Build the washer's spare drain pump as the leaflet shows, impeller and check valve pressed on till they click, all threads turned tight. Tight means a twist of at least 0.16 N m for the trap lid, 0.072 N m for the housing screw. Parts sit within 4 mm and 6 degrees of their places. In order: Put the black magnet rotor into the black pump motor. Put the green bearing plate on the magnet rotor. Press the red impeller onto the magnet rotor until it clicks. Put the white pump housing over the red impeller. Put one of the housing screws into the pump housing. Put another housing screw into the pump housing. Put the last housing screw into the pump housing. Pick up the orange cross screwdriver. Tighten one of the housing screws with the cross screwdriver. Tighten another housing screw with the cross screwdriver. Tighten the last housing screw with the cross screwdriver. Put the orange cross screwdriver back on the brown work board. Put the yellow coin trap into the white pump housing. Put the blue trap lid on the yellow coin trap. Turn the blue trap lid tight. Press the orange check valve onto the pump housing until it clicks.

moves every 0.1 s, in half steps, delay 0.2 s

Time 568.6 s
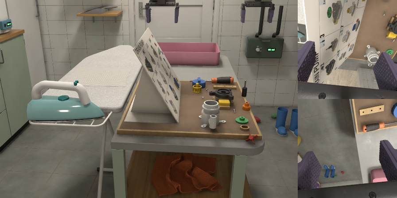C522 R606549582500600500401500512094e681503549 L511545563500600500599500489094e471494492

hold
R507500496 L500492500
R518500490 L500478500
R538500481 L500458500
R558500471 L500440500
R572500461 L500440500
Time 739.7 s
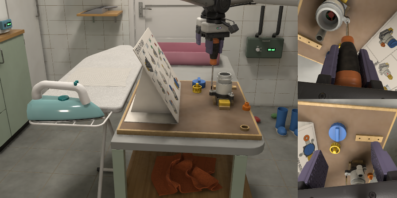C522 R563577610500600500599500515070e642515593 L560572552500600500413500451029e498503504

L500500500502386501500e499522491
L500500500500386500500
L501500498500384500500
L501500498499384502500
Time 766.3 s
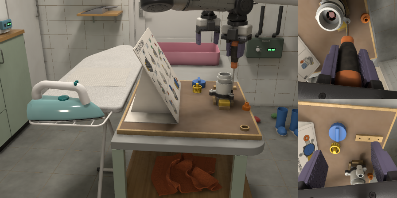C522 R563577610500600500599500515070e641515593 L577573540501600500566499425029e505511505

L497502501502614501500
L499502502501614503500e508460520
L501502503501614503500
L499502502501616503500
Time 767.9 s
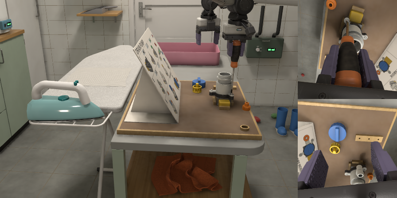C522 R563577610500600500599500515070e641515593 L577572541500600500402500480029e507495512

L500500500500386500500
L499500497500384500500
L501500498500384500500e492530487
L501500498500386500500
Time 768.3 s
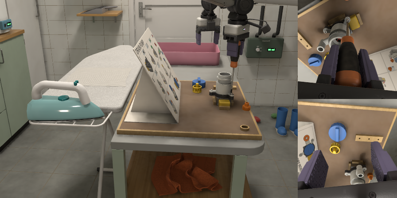C522 R563577610500600500599500515070e641515593 L577572541500600500451500413029e506501509

L500500500500386500500
L500500500502386501500
L501500498502386501500e498532487
L501500498500386500500
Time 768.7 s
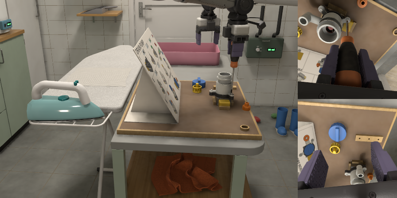C522 R563577610500600500599500515070e641515593 L577572540500600500533500406029e505508506

L500500500500384500500
L500502500500384500500
L503500499500386500500e505538483
L503500499500386500500
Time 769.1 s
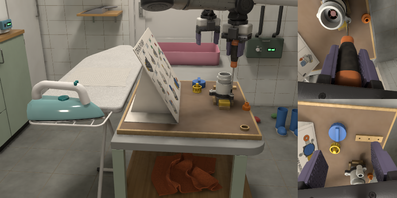C522 R563577610500600500599500515070e642515593 L577572540500600500593500464029e505517503

L502500501502386501500
L502500501502386501500
L500500500502386501500e513540479
L500500500500384500500
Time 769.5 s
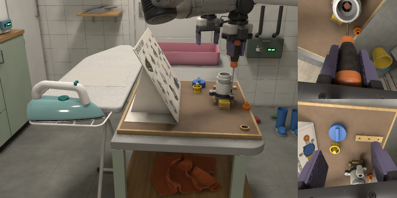C522 R563577610500600500599500515070e641515593 L577572540500600500589500546029e507526498

L500502500500392500500
L502506501500434500500
L500506500500476500500
L498504499
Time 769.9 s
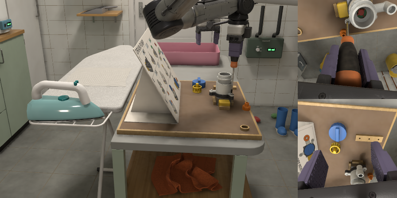C522 R563577610500600500599500515070e641515593 L578572540500600500529500596029e511534494

hold
hold
L500502500499548502500e489474515
L498502499499596502500
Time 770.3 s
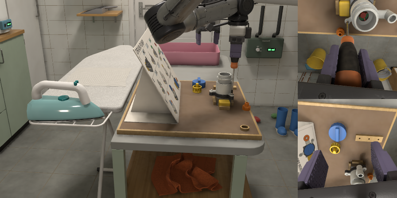C522 R563577610500600500599500515070e641515593 L578573540501600500525500597029e511535493

L498502499499614502500
L498502499501614503500e484452524
L498502499501616503500
L497502501500616500500
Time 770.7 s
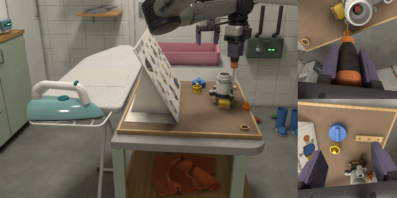C522 R563577610500600500599500515070e641515593 L578573540501600500579500562029e507525498

L497502501499616502500
L498502499501616503500e495454523
L498502499502614501500
L497502501502614501500
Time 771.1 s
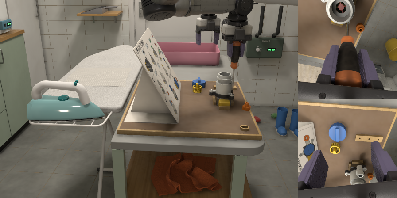C522 R563577610500600500599500515070e641515593 L577573540501600499598499480029e505516503

L499502502501616503500
L499502502501616503500e506458521
L499502502501614503500
L497502501502614501500
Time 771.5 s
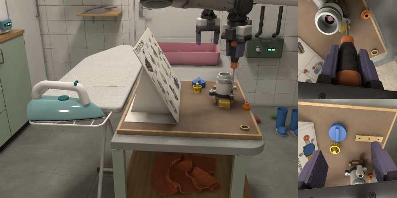C522 R563577610500600500599500515070e641515593 L577573540501600499549499413029e505508507

L500502500502614501500
L500502500501614503500e510466516
L499502502501616503500
L499502502500616500500
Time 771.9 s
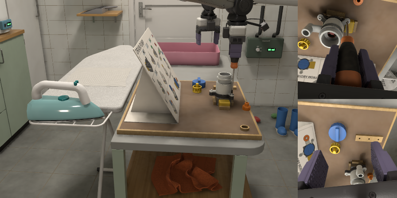C522 R563577610500600500599500515070e641515593 L577573540501600500467500406029e506501510

L500502500502614501500e512468514
L500502500502614501500
L500502500501614503500
L500502500501608503500
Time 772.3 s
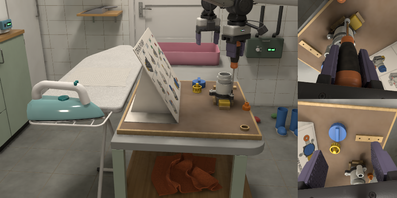C522 R563577610500600500599500515070e641515593 L577573540501600500411501454029e507495512

L500498500501568503500
L497496501499516502500
L497494501499456502500
L497496501501410503500
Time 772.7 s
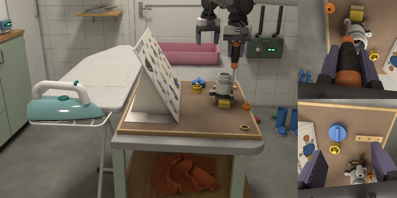C522 R563577610500600500599500515070e642515593 L578573540500600500403500524029e509491513

L500498500502390501500e494516494
L500500500502386501500
L500500500500386500500
L501500498500384500500
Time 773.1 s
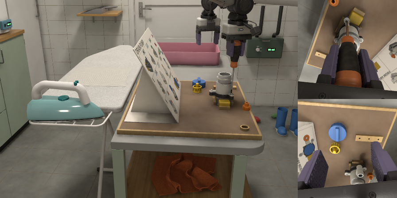C522 R563577610500600500599500515070e642515593 L577572541500600500408500460029e507495512

L501500498500386500500
L500500500500386500500
L500500500500384500500e494528487
L501500498502386501500
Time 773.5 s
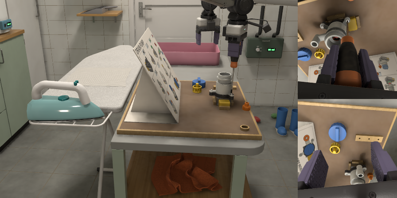C522 R563577610500600500599500515070e641515593 L577572540500600500470500405029e506502509

L501500498502386501500
L501500498500384500500
L501500498500384500500e499536485
L500500500500386500500
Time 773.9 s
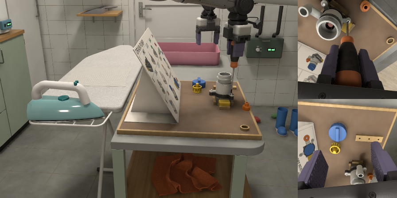C522 R563577610500600500599500515070e641515593 L577572540500600500553500415029e505509506

L500500500500386500500
L500500500500386500500e504538482
L502500501502386501500
L502500501502386501500
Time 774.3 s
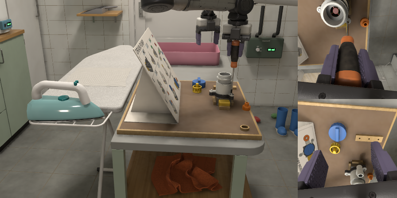C522 R563577610500600500599500515070e641515593 L577572540500600500599500484029e505517502

L503500499500384500500e511542480
L502500501500384500500
L499500502500386500500
L500502500500394500500e515540480
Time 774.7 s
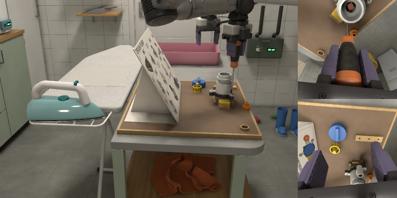C522 R563577610500600500599500515070e641515593 L578572540500600500576500565029e508526498

L501504498502432501500
L500506500502484501500
L500506500500544500500
L497504501499590502500
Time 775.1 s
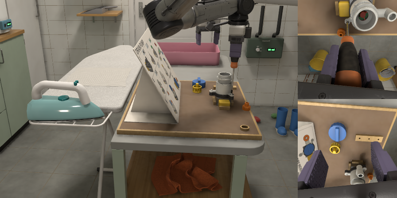C522 R563577610500600500599500515070e641515593 L578573540500600500525500597029e509532495

L498502499499612502500e485454527
L498502499500616500500
L498502499502616501500
L498502499501614503500e493452523
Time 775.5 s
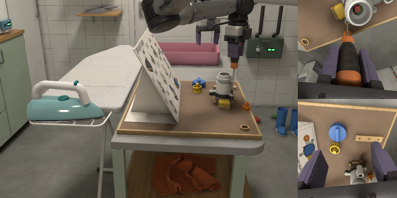C522 R563577610500600500599500515070e642515593 L578573540501600500579500561029e506524499

L500502500501614503500
L497502501501616503500
L497502501501616503500
L497502501501614503500e502456521
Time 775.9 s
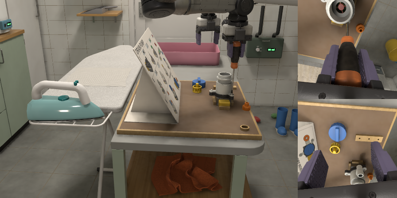C522 R563577610500600500599500515070e641515593 L577573540501600500598499480029e505515503

L499502502501614503500
L499502502501614503500
L499502502502614501500
L497502501502616501500
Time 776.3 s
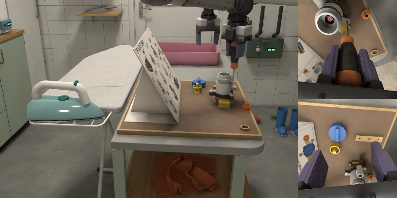C522 R563577610500600500599500515070e641515593 L577573540501600499558499419029e505508506

L499502502502616501500e508466515
L499502502501614503500
L499502502501614503500
L500502500502614501500e510468514
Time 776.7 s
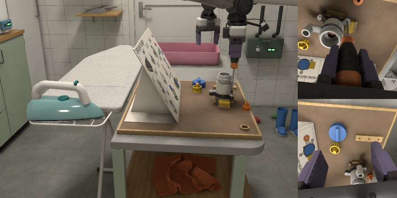C522 R563577610500600500599500515070e641515593 L577573540501600499466500406029e506499510

L500502500502614501500
L500502500502616501500
L500502500501616503500
L500502500501608503500
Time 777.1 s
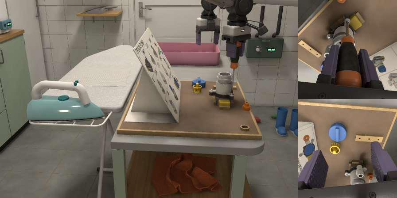C522 R563577610500600500599500515070e642515593 L577573540501600500407501463029e508493512

L500498500501568503500
L500494500
hold
L499496502
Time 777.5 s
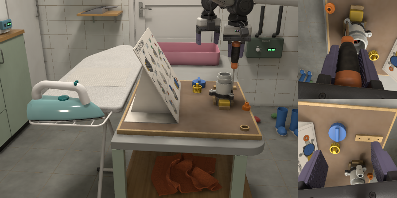C522 R563577610500600500599500515070e642515593 L578573540500600500403500525029e509490513

hold
hold
L500500500501452498500e495506496
L498500499501404498500
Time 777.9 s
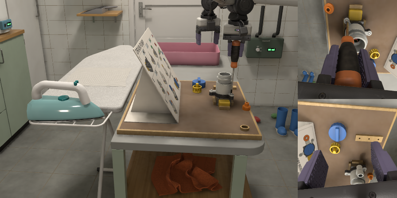C522 R563577610500600500599500515070e642515593 L577572541499600500403499525029e509490514

L498500499500388500500
L498500499500386500500e490524491
L500500500500386500500
L500500500500386500500
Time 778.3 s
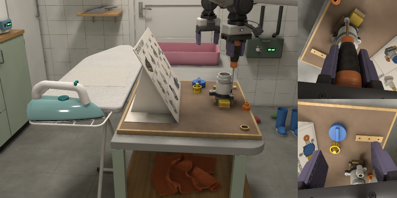C522 R563577610500600500599500515070e641515593 L577572541500600500413500450029e507494512

L500500500500386500500e495528490
L500500500500384500500
L501500498500384500500
L499500497500386500500e495530488
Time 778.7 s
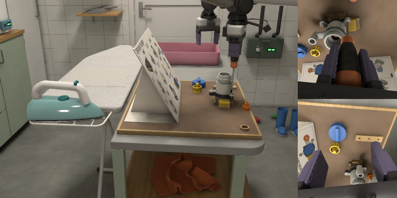C522 R563577610500600500599500515070e641515593 L577572541500600500481500402029e506501509

L501500498500386500500
L500500500500386500500
L501500498500386500500e498532487
L500500500500384500500
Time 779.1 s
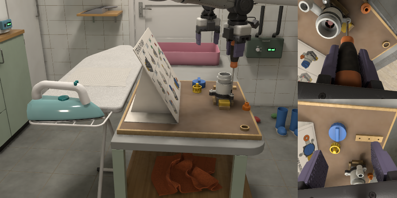C522 R563577610500600500599500515070e641515593 L577572540500600500561500421029e505508506

L500500500500384500500
L502500501500386500500
L503500499500386500500e505538483
L502500501500386500500
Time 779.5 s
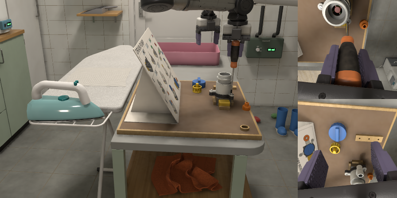C522 R563577610500600500599500515070e642515593 L577572540500600500600500495029e505516503

L500500500500386500500
L500500500500386500500e511542480
L502500501502384501500
L502500501502392501500
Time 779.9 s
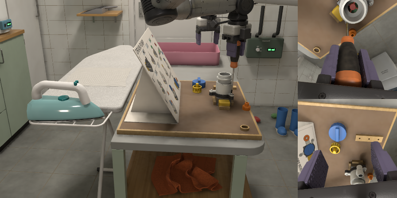C522 R563577610500600500599500515070e641515593 L577572540500600500577500564029e506523500

L500504500500434500500
L500508500500484500500e503504499
L500506500500544500500e492478512
L500502500500590500500
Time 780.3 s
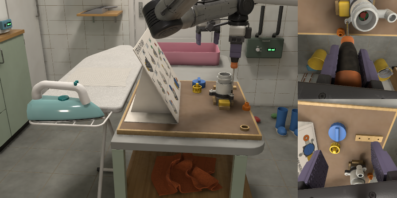C522 R563577610500600500599500515070e641515593 L578573540501600500527500596029e509531495

L498502499500612500500
L498502499502616501500e488454524
L498502499502614501500
L500502500501614503500
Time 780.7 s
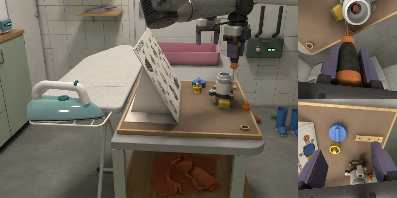C522 R563577610500600500599500515070e641515593 L577573540501600500585499552029e506522500

L500502500501614503500e497456522
L497502501501614503500
L497502501502614501500
L497502501502616501500
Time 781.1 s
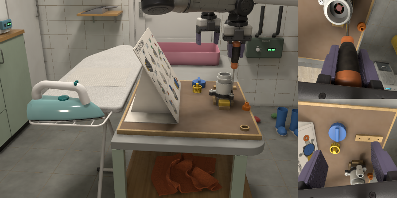C522 R563577610500600500599500515070e642515593 L577573540501600500595499470029e505513504

L499502502501616503500e503460518
L499502502501614503500
L499502502502614501500
L499502502502616501500e509462518
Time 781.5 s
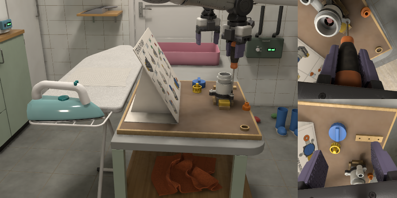C522 R563577610500600500599500515070e641515593 L577573540501600499540499408029e505506507

L499502502502616501500
L499502502502614501500
L500502500502614501500
L500502500502616501500
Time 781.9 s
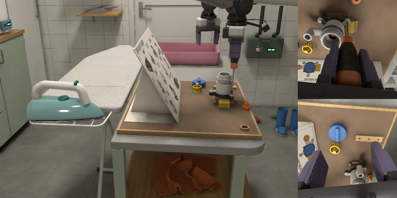C522 R563577610500600500599500515070e641515593 L577573540501600499457500410029e506498510

L500502500502614501500e511472512
L500502500502614501500
L502502501502616501500
L502502501501608503500
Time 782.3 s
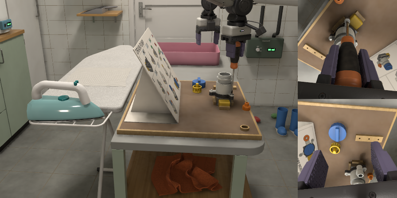C522 R563577610500600500599500515070e641515593 L577573540501600499404501473029e508493512

L500498500502568501500e508482507
L498494499502516501500
L499494502502456501500
L499496502499410502500
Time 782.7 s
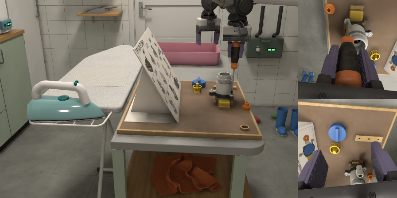C522 R563577610500600500599500515070e641515593 L577573540501600500403501523029e509489514

L500500500499390502500e494520494
L498500499500386500500
L500500500500384500500
L500500500500386500500
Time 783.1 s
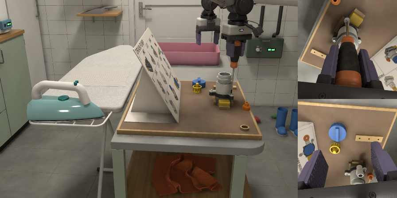C522 R563577610500600500599500515070e642515593 L577572541500600500413500450029e508493512

L500500500500386500500e494522492
L501500498500386500500
L501500498500384500500
L501500498500386500500
